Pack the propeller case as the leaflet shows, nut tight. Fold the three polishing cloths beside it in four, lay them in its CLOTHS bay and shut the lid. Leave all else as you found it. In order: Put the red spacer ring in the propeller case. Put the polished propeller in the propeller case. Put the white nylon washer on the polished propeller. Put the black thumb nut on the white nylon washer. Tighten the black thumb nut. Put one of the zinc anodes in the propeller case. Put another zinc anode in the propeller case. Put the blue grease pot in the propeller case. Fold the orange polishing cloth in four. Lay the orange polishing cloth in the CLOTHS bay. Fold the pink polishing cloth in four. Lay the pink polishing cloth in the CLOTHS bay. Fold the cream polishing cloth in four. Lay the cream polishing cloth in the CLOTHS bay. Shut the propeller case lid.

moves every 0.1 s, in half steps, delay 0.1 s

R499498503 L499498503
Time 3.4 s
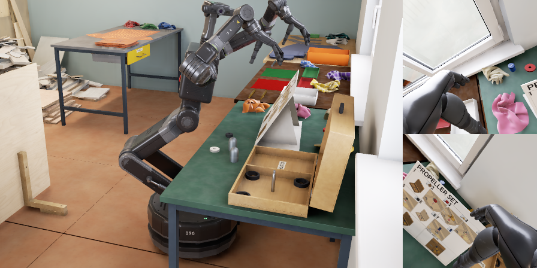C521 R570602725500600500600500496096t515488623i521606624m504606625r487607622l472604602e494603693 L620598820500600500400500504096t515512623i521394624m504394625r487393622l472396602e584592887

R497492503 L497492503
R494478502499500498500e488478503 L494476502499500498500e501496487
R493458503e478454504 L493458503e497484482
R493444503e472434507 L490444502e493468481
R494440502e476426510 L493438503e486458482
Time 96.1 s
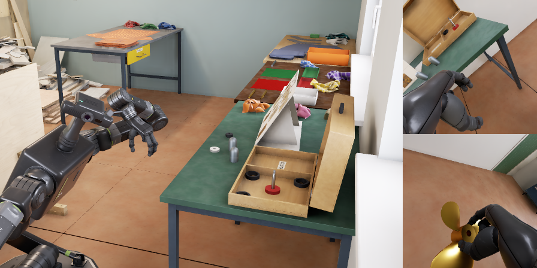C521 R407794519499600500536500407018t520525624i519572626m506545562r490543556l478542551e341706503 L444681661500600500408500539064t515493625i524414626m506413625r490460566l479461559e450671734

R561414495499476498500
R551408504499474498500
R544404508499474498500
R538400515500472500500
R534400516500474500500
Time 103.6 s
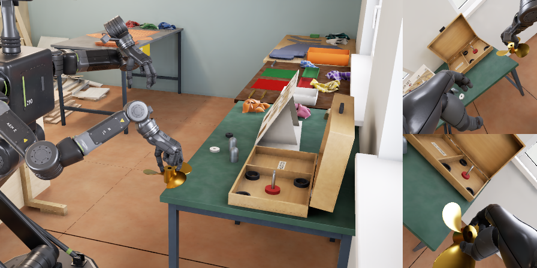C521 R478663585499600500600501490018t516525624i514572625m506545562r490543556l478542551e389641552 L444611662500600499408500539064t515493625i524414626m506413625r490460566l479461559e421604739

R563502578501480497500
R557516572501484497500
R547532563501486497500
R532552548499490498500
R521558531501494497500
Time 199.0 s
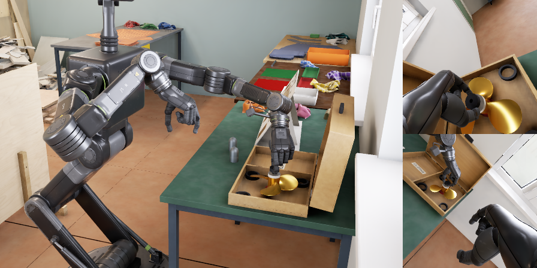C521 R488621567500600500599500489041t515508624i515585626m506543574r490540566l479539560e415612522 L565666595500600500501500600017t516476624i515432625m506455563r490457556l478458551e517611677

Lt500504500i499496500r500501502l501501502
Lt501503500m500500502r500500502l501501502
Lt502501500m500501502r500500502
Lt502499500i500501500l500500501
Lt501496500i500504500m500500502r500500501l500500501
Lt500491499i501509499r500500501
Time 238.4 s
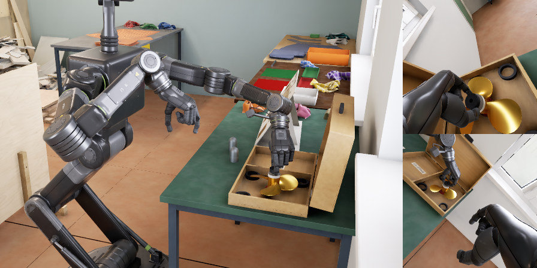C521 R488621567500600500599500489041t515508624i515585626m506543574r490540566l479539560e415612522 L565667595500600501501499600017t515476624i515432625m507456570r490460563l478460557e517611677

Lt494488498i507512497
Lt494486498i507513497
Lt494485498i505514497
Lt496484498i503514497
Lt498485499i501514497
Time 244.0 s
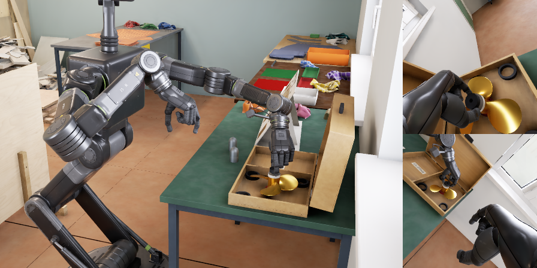C521 R488621567500600500599500489041t515508624i515585626m506543574r490540566l479539560e415612522 L565667595500600501501499600017t517476624i515431625m507456570r490460563l478460557e517612677

Lt496490498i503511497
L499498503t495489498i505511497
Lt494488498i506512497
Lt493487498i506513497
Lt494485498i506514497
Lt495485499i504514497
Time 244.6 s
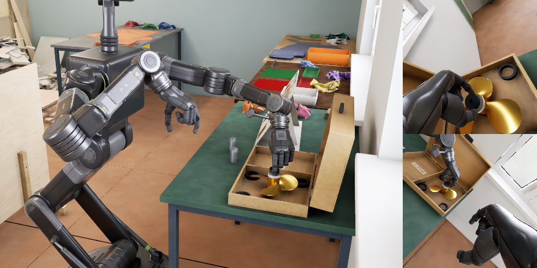C521 R488621567501600500599499489041t515508624i515585626m506543574r490540566l479539560e415612522 L565667595500600501501499600015t509475624i521433626m507456570r490460563l478460557e517612676

Lt498484499i502515497
Lt500485499
Lt496498500i504502500
Lt495502500i504498500
Lt497504500i502497500
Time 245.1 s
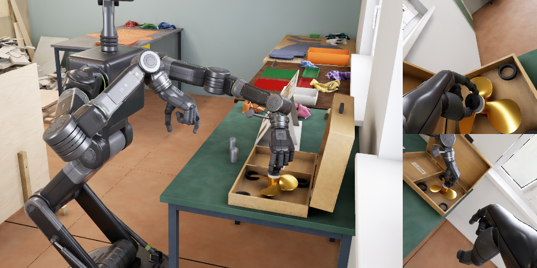C521 R488621567501600500599499489041t515508624i515585626m506543574r490540566l479539560e415612522 L565667595500600501500499600006t499469624i532439626m507456570r490460563l478460557e517612676

Lt504507500i495493500
Lt514509500i487491500
Lt519509500i482492500
Lt516504499i486497499
Lt509498499i492504499
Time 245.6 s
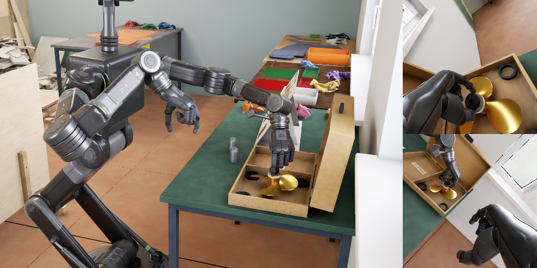C521 R488621567500600500599500489041t515508624i515585626m506543574r490540566l479539560e415612522 L565667595500600501501499600020t508478625i522429626m507456570r490460563l478460557e517612676

Lt503490498i498510498
Lt501487498i501513498
Lt498489498
Lt497490498i502511498
Lt496489498i504511498
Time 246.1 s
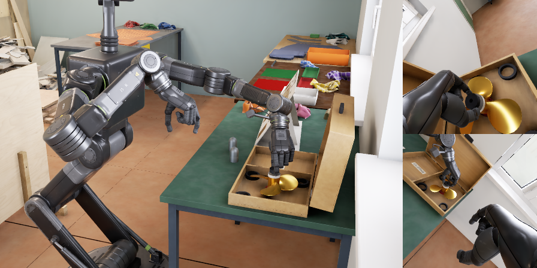C521 R488621567500600500599500489041t515508624i515585626m506543574r490540566l479539560e415612522 L565667595500600501501499600017t516476624i515432625m507456570r490460563l478460557e517612676

Lt495488498i506512497
Lt494487498i507512497
Lt494486498i506513497
Lt495485498i505514497
Lt496484498i502515497
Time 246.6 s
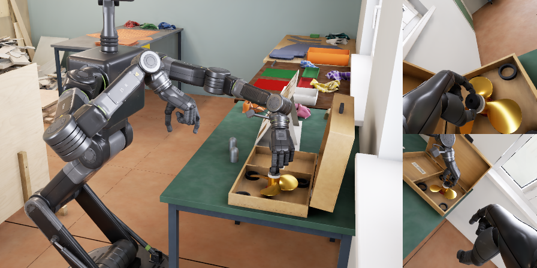C521 R488621567500600500599500489041t515508624i515585626m506543574r490540566l479539560e415612522 L565667595500600501500499600014t506474624i525434625m507456570r490460563l478460557e517612676

Lt499485499i500514497
Lt496497500i503503500
Lt495501500i504499500
Lt496502500i503498500
Lt501505500i498495500
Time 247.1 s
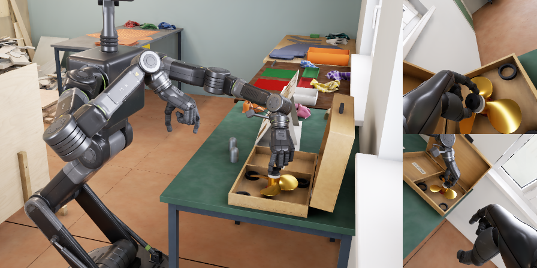C521 R488621567501600500599499489041t515508624i515585626m506543574r490540566l479539560e415612522 L565667595500600501500499600007t498470624i533438626m507456570r490460563l478460557e517612676

Lt510509500i490492500
Lt518509500i483491500
Lt518507500i483494500
Lt512500499i490501499
Lt505493499i497508499
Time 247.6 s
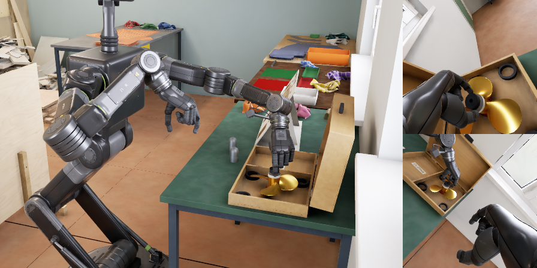C521 R488621567501600500599500489041t515508624i515585626m506543574r490540566l479539560e415612522 L565667595500600501501499600022t514480624i516428626m507456570r490460563l478460557e517612676

Lt502488498i501513498
Lt498489498i502512498
hold
Lt497490498i503511497
Lt495489498i504511497
Lt494488498i506512497
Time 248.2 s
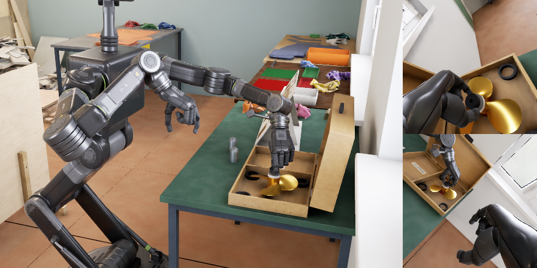C521 R488621567500600500599500489041t515508624i515585626m506543574r490540566l479539560e415612522 L565667595500600501501499600017t515476624i516432625m507456570r490460563l478460557e517612676

Lt493486498i506513497
Lt494485498i505514497
Lt496484499i504514497
Lt498485499i501514497
Lt495495500i504504500
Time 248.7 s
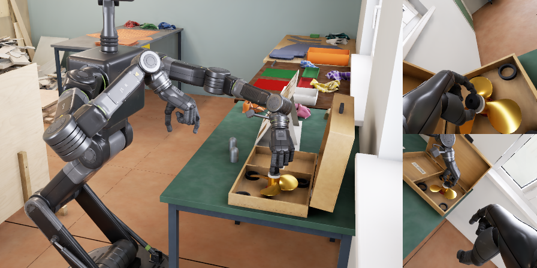C521 R488621567501600500599499489041t515508624i515585626m506543574r490540566l479539560e415612522 L565667595500600501500499600011t503472624i528436626m507456570r490460563l478460557e517612676

Lt495499500i503501500
Lt495502500i503499500
Lt499504500i501497500
Lt507508500i494493500
Lt515509500i486491500
